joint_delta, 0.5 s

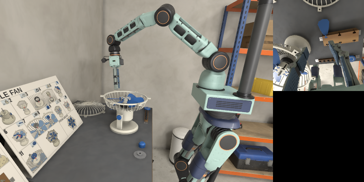R joints -8 50 -33 76 32 73 -33, 574 -81 197, -14 15 -98, 4 -99 -15, 59. Torso joints 427. Base. Camera 369 941 449, 7 -96 -26, -99 -10 7

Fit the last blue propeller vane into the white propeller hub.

R597686574303499557414500 B500500500
